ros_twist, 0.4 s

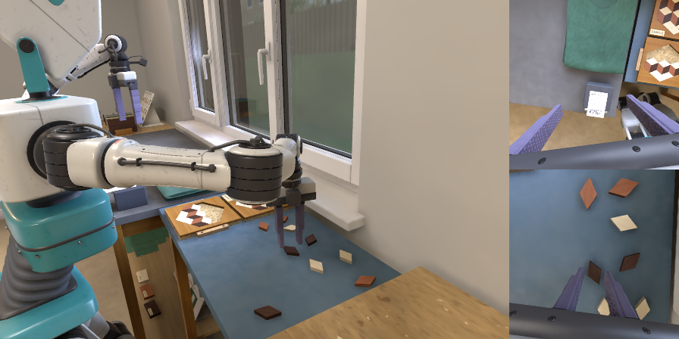R 479 -343 36, 0 1 -100, 86 -51 0, 40. L 400 347 316, 0 0 -100, 0 -100 0, 128. Base. Camera -97 -848 505, 64 69 -33, 72 -69 -6

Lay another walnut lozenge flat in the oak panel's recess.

right_twist: {linear: {x: 0.001, y: -0.004, z: 0.000}, angular: {x: -0.01, y: 0.01, z: -0.02}}
right_gripper: {position: 0.040}
left_twist: {linear: {x: 0.000, y: 0.000, z: 0.000}, angular: {x: 0.00, y: 0.00, z: 0.00}}
left_gripper: {position: 0.128}
cmd_vel: {linear: {x: 0.000, y: 0.000}, angular: {z: 0.000}}
